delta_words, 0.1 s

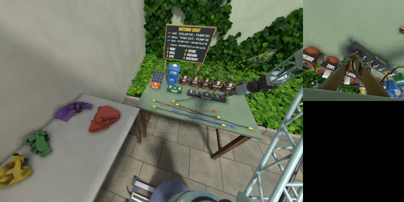R 751 698 739, -11 84 53, -98 0 -21, 14. Base. Camera 782, 0 73 69, 100 0 0

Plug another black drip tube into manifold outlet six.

R down 9 tipaway 0 close 14 B500500500
